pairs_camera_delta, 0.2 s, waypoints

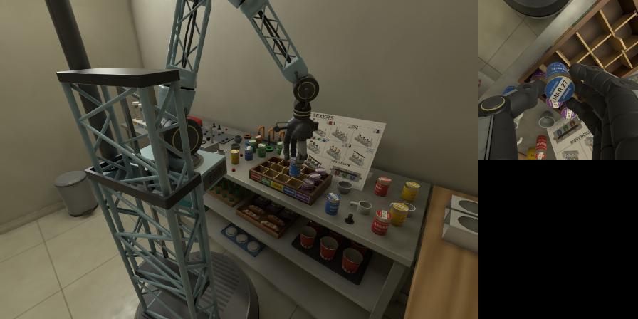R 229 -4 866, 3 85 52, -5 -52 85, 41, tips 0 -31 176, 30 24 177, 0 33 179, -30 25 177. Base. Camera 1367, -3 -89 -46

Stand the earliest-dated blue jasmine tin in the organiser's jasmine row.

position x=+2 y=+4 z=-2 rotation rx=-0.3 ry=+0.2 rz=-0.2 grip=-15 thumb thumb_x=+0 thumb_y=+6 thumb_z=-1 index index_x=+0 index_y=+0 index_z=+0 middle middle_x=+0 middle_y=-8 middle_z=-2 ring ring_x=+0 ring_y=+1 ring_z=+0 | base forward=+0 left=+0 turn_left=+0.0
